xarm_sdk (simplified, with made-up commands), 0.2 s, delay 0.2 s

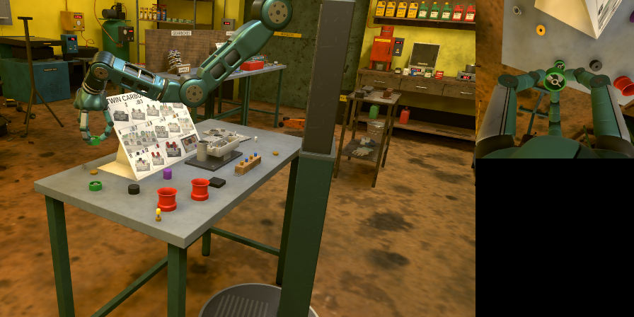R 578 216 162, 1 0 -100, -93 38 -1, 34, tips 0 -26 152, 22 13 152, -22 13 152. Base. Camera -100 1228 545, 19 -92 -35, -97 -22 7
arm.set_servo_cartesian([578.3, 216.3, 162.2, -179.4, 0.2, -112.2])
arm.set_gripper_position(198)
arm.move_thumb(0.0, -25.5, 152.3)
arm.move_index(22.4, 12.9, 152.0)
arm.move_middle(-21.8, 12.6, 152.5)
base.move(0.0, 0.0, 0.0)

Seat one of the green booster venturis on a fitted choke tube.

arm.set_servo_cartesian([488.8, 167.5, 160.9, -179.8, -0.1, -125.8])
arm.set_gripper_position(115)
arm.move_thumb(0.0, -14.6, 148.2)
arm.move_index(9.2, 5.4, 146.3)
arm.move_middle(-7.9, 4.9, 146.2)
